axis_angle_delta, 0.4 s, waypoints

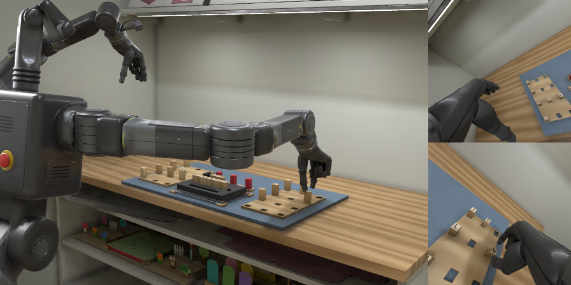R 523 -598 72, 0 0 -100, 98 -20 0, 15, tips 15 25 124, 15 68 125, 7 43 74, -10 41 66, -21 40 59. L 514 17 345, 0 0 -100, -100 0 0, 96, tips 15 12 123, 21 -106 124, 4 -106 125, -13 -107 122, -28 -104 102. Base. Camera -835 -1013 466, 87 46 -19, 48 -88 2

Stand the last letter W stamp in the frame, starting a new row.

right position: 0.0 0.1 -1.3; rotation: -0.14 -0.67 -0.73 0.2; gripper: 0.9; thumb: 0.0 0.4 0.0; index: 0.0 -0.5 0.0; middle: 0.0 0.1 0.0; little: 0.0 0.0 -0.1
left position: 0.0 0.0 0.0
base: 0.0 0.0 0.0
